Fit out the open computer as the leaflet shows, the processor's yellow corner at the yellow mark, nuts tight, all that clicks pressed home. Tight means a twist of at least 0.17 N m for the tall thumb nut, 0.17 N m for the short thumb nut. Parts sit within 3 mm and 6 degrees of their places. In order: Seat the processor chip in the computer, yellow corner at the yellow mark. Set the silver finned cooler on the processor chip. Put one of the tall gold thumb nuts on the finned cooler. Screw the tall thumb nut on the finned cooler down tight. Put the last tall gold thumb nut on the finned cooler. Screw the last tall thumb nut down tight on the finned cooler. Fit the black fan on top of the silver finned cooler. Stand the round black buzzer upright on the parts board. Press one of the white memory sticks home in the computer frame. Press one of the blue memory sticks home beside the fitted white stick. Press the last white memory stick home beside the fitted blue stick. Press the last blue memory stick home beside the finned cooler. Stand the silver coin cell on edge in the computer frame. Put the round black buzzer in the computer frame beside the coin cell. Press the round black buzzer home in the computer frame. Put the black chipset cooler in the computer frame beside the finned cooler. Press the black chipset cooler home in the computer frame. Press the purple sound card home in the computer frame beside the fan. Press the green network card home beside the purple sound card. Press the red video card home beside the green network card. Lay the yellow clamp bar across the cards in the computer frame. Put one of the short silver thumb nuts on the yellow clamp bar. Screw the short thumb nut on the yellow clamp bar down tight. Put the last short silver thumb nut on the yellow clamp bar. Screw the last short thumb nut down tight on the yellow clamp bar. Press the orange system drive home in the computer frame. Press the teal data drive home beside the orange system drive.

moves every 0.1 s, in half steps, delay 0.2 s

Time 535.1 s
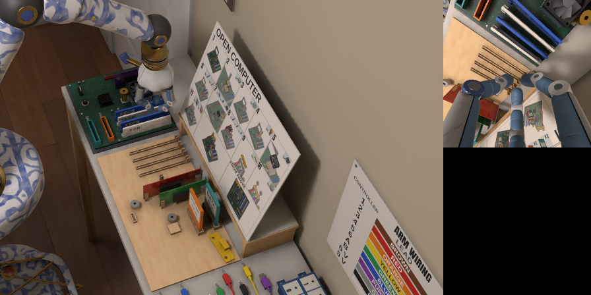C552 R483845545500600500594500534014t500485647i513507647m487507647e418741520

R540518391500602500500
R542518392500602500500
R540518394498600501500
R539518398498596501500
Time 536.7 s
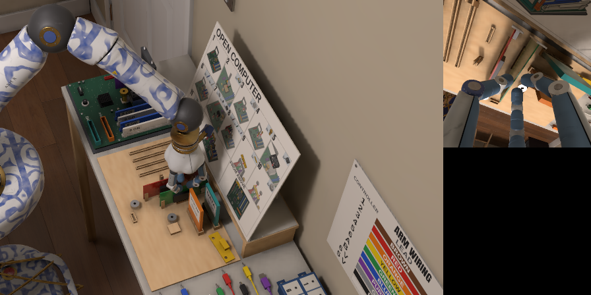C552 R500857500499600501542501409014t500485647i513507647m487507647e434750514

R500514500
R500508500
R500504500
hold
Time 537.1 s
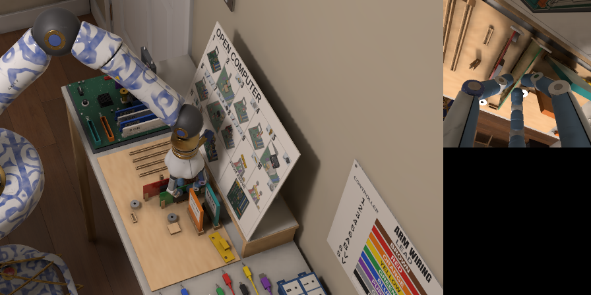C552 R500860500499600501542501409014t500485647i513507647m487507647e435752514

hold
Rt500504500i497499500m503499500
Rt500506500i496497500m504498500
Ri495497500m505497500
Rt500506500i495497500m505497500
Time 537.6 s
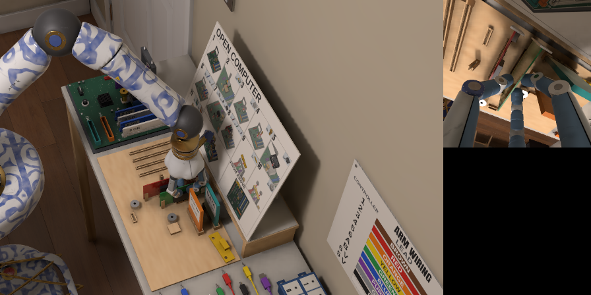C552 R500861500499600501542501409011t500487647i512507647m488507647e435752514

Rt500501500i495497500m505497500
Rt500500499i494497499m500500499
Rt500512494i488492492m512492492
Rt500522487i478486482m522486482
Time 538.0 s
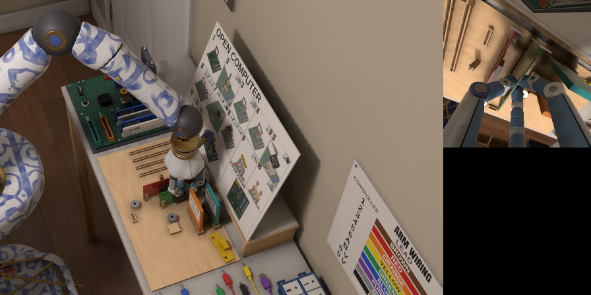C552 R500860500499600501542501409004t500490648i508505648m492505648e435752514

Rt500529480i471482472m531482472
Rt500527481m529482473
Ri473482474m529482474
Rt500526483i472482473
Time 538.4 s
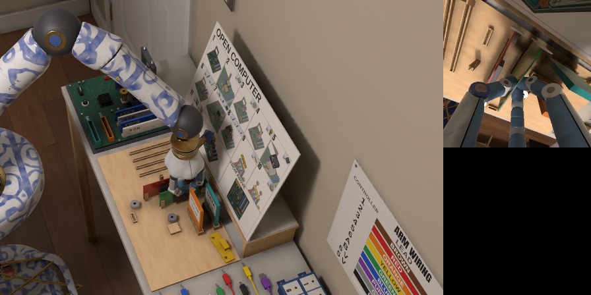C552 R500861500499600501542502409000t500492646i505504646m494504645e435752514

hold
R500496500
R500482500
R500462500
R500432500
R497406505
